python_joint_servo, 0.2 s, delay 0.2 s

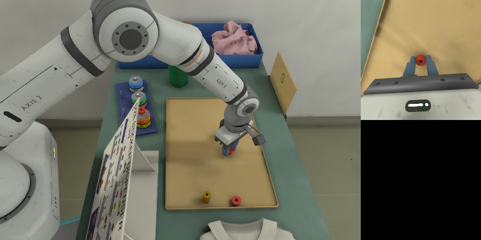R joints -1 55 84 0 41 70, 681 10 27, 0 0 -100, -93 -36 0, 25. Torso joints 489. Base. Camera 365 -398 720, 22 62 -75, 95 -32 1
arm.servo_j([-0.017, 0.963, 1.467, -0.006, 0.710, 1.227])
arm.gripper.move(0.025)
torso.move(0.489)
base.move(0.000, 0.000, 0.000)

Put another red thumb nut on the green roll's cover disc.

arm.servo_j([-0.115, 0.822, 1.634, -0.006, 0.682, 1.087])
arm.gripper.move(0.022)
